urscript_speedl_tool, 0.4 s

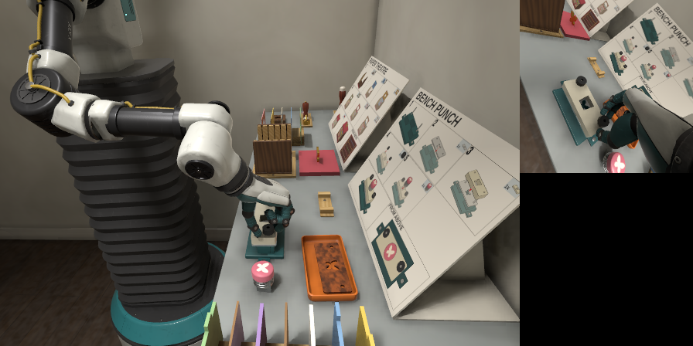R -12 390 502, 0 100 -1, 89 1 45, 26, tips 15 26 124, 24 67 125, 6 67 125, -10 40 66, -21 39 60. Base. Camera 460, -3 47 88, 100 7 0

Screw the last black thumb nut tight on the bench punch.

speedl(in_tool([-0.004, 0.002, 0.000, 0.01, 0.01, -1.30]), a=5)
rq_move(207)
set_thumb([-0.001, 0.011, 0.000])
set_index([0.000, -0.003, 0.001])
set_middle([0.000, -0.010, 0.000])
set_ring([0.000, 0.000, 0.000])
set_little([0.000, 0.000, 0.000])
set_base([0.000, 0.000, 0.000])
